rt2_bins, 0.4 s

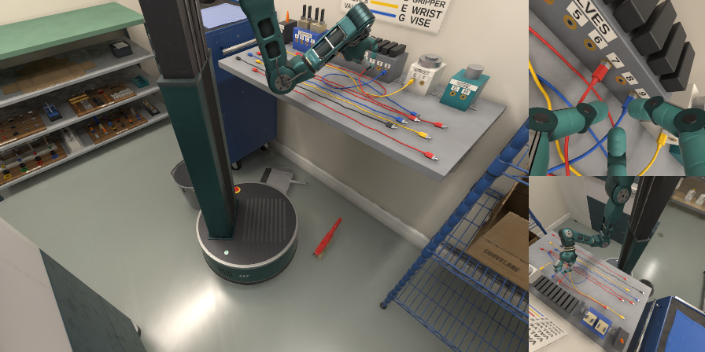R 482 189 971, 65 41 -64, 73 -56 38, 22, tips 0 -18 151, 18 10 153, -17 10 152. Base. Camera 162 -794 1391, -5 69 -72, 100 4 -3

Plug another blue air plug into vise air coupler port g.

0 145 93 128 127 129 47 211 128 127 128 128 128 128 128 128 128 128 128 128
